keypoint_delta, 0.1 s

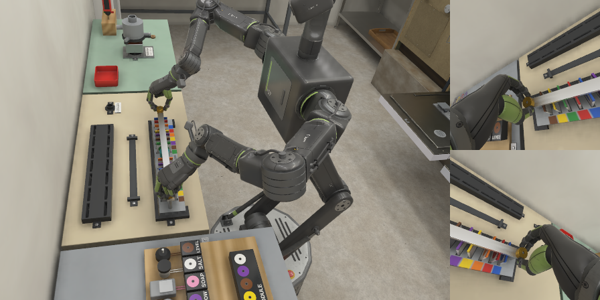R -171 850 1150, -1 100 0, -100 -1 1, 20, tips 15 29 124, 24 64 125, 6 64 125, -10 43 56, -22 41 51. L -85 850 729, 0 100 0, 90 1 43, 19, tips 19 -31 124, 24 -65 125, 6 -64 124, -10 -41 58, -22 -41 52. Base. Camera 947, 6 67 74, 100 -9 0

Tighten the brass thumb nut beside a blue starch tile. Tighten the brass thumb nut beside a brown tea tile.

R500504499486500501516501501t500517495i499493498m500491497r500500500l500500500 L500502500487500489512501513t500473489i498515495m500513495r500500499l500499499 B500500500
